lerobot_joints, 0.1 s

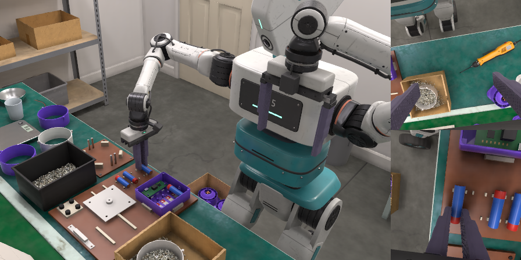R joints 100 96 -121 128 -104 74 -56, 287 -406 32, 0 0 -100, 100 1 0, 17. L joints 148 38 -101 100 -41 107 -115, 322 169 448, 0 0 -100, 0 100 0, 128. Torso joints 325. Base. Camera 997 519 928, -61 -57 -54, -69 72 3
{"right_j1.pos": 100.3, "right_j2.pos": 95.6, "right_j3.pos": -121.1, "right_j4.pos": 127.7, "right_j5.pos": -104.0, "right_j6.pos": 74.5, "right_j7.pos": -56.0, "right_grip.pos": 13, "left_j1.pos": 147.7, "left_j2.pos": 38.3, "left_j3.pos": -100.8, "left_j4.pos": 99.6, "left_j5.pos": -40.8, "left_j6.pos": 107.3, "left_j7.pos": -115.2, "left_grip.pos": 100, "t1.pos": 324.8, "forward.pos": 0.0, "left.pos": 0.0, "turn_left.pos": 0.0}

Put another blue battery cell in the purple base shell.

{"right_j1.pos": 101.9, "right_j2.pos": 96.9, "right_j3.pos": -117.7, "right_j4.pos": 129.3, "right_j5.pos": -101.4, "right_j6.pos": 78.9, "right_j7.pos": -56.4, "right_grip.pos": 0, "left_j1.pos": 147.7, "left_j2.pos": 38.4, "left_j3.pos": -100.8, "left_j4.pos": 99.7, "left_j5.pos": -40.8, "left_j6.pos": 107.3, "left_j7.pos": -115.2, "left_grip.pos": 100, "t1.pos": 324.8, "forward.pos": 0.0, "left.pos": 0.0, "turn_left.pos": 0.0}
